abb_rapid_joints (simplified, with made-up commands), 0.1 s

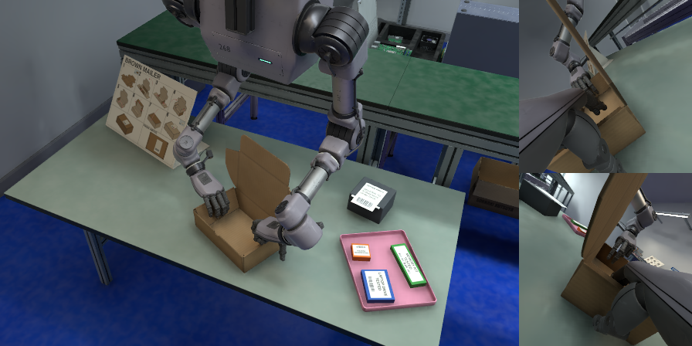R joints -40 -2 104 59 -64 -104, 113 -89 29, 8 28 -96, 25 92 29, 33, tips 15 24 124, 23 71 125, 5 73 125, -13 73 122, -33 70 109. L joints -26 0 104 46 -92 -111, 157 136 48, -2 -19 -98, 27 94 -19, 96, tips 15 12 123, 26 -105 125, 5 -106 125, -11 -39 65, -27 -37 60. Torso joints 657. Base. Camera 948 610 1112, -64 -41 -65, -56 83 1
T_ROB_R: MoveAbsJ [-39.7,-1.9,104.2,58.7,-63.6,-103.7], v10, fine, tool0;
T_ROB_R: g_MoveTo 33.4;
T_ROB_R: Set_thumb [15.4,23.6,123.7];
T_ROB_R: Set_index [22.7,71.3,125.0];
T_ROB_R: Set_middle [5.0,72.7,125.1];
T_ROB_R: Set_ring [-13.1,72.7,121.9];
T_ROB_R: Set_little [-32.8,69.7,109.5];
T_ROB_L: MoveAbsJ [-26.0,0.1,104.3,46.1,-92.1,-110.5], v10, fine, tool0;
T_ROB_L: g_MoveTo 96.0;
T_ROB_L: Set_thumb [14.8,12.2,123.0];
T_ROB_L: Set_index [25.8,-104.7,124.7];
T_ROB_L: Set_middle [5.0,-106.2,125.5];
T_ROB_L: Set_ring [-11.3,-39.3,64.9];
T_ROB_L: Set_little [-27.0,-37.3,59.7];
Set_torso [656.9];
Set_base [0.0,0.0,0.0];

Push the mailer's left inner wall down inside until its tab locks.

T_ROB_R: MoveAbsJ [-39.9,-1.7,104.4,58.8,-63.5,-103.6], v30, fine, tool0;
T_ROB_R: g_MoveTo 21.6;
T_ROB_R: Set_thumb [15.4,31.6,121.7];
T_ROB_R: Set_index [21.7,64.3,123.9];
T_ROB_R: Set_middle [5.0,67.7,124.2];
T_ROB_R: Set_ring [-13.1,70.7,120.9];
T_ROB_R: Set_little [-31.8,65.7,109.5];
T_ROB_L: MoveAbsJ [-24.6,0.2,101.5,46.0,-92.2,-110.0], v150, fine, tool0;
T_ROB_L: Set_thumb [14.9,12.4,122.5];
T_ROB_L: Set_index [25.6,-105.5,124.6];
T_ROB_L: Set_middle [5.0,-106.0,125.2];
T_ROB_L: Set_ring [-11.2,-39.2,72.4];
T_ROB_L: Set_little [-26.7,-37.4,59.6];
Set_torso [655.9];
Set_base [0.1,0.1,0.0];
